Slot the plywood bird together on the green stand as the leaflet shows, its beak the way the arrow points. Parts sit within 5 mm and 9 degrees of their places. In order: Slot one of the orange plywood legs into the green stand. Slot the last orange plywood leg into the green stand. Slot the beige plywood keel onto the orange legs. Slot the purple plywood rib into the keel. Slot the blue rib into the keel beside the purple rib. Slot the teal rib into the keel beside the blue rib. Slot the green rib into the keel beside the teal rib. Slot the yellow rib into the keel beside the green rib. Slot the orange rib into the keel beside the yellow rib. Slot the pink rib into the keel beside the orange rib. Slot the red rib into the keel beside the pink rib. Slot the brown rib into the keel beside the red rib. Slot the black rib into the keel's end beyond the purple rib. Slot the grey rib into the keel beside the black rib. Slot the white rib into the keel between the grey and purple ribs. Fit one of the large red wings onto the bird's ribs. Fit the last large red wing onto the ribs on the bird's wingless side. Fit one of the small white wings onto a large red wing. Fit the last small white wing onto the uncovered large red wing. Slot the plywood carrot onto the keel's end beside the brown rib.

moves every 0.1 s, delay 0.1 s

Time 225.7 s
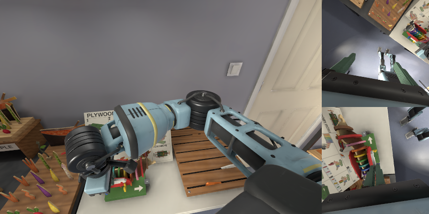C532 R458608306497598520515521403005e528552329 L399537252500600500588500548110e387493176 E472532

R499505501
R500503501
hold
hold
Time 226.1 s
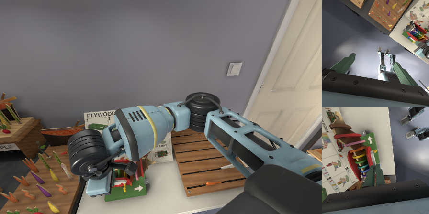C532 R458610306496598521515521403005e528554329 L399537252500600500588500548110e388493176 E472532

hold
hold
R500505501500501500500
R500511502
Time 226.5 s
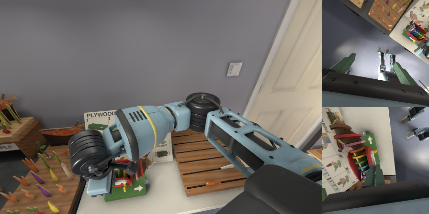C532 R458610307496598521515521403005e529554329 L399537252500600500588500548110e387493176 E472532

R500513503
R500511503499500500500
R500510502
R499510502
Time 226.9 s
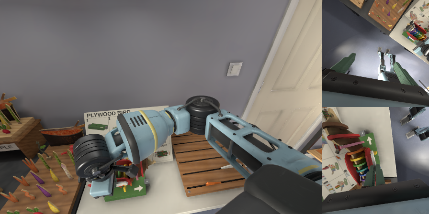C532 R458616308497598520514520403005e529556329 L399537252500600500588500548110e387493176 E472532

R499510502
R499510502
R500510503
R500509502e499501499
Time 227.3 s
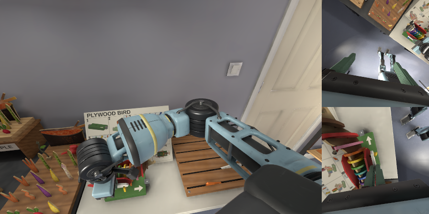C532 R458620309497598520514520403005e529559329 L399537252500600500588500548110e387493176 E472532

R500507502
R499505502
R500504501499500499500
R500501501
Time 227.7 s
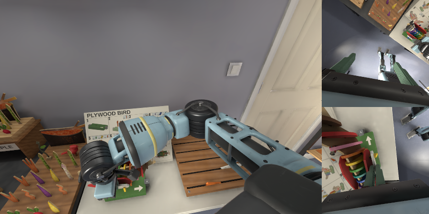C532 R457623310497598519515520403005e529560329 L399537252500600500588500548110e387493176 E472532

hold
hold
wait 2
R500500500500500500510
R500500499500500500505
